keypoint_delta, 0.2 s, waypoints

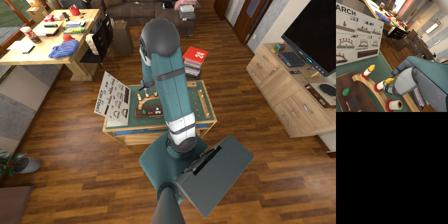R -166 667 567, 0 100 0, -44 0 90, 10, tips 16 29 124, 16 64 126, 6 45 70. Base. Camera 1709, 0 87 50, 100 0 0

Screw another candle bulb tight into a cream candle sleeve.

R500500500498500505502500495t487505500i511496500m500500500 B500500500
